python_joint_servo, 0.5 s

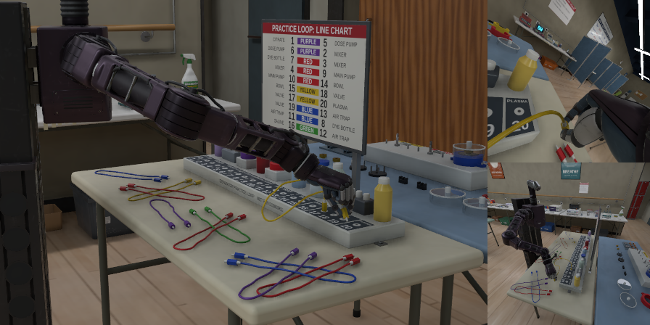R joints 62 58 -85 86 19 -52 94, 598 -363 98, 28 -5 -96, 81 -53 26, 1, tips 8 29 104, 14 48 105, 5 38 52, -8 36 47, -18 35 43. Torso joints 647. Base. Camera 36 -1651 526, 24 94 -22, 97 -25 0
arm.servo_j([1.081, 1.009, -1.478, 1.494, 0.334, -0.902, 1.635])
arm.gripper.move(0.001)
arm.move_thumb(0.008, 0.029, 0.104)
arm.move_index(0.014, 0.048, 0.105)
arm.move_middle(0.005, 0.038, 0.052)
arm.move_ring(-0.008, 0.036, 0.047)
arm.move_little(-0.018, 0.035, 0.043)
torso.move(0.647)
base.move(0.000, 0.000, 0.000)

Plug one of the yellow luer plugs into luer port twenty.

arm.servo_j([0.940, 0.968, -1.288, 1.361, 0.393, -0.554, 1.962])
arm.gripper.move(0.000)
arm.move_thumb(0.014, 0.044, 0.099)
arm.move_index(0.016, 0.035, 0.101)
arm.move_middle(0.005, 0.037, 0.053)
arm.move_ring(-0.009, 0.036, 0.047)
arm.move_little(-0.018, 0.034, 0.043)
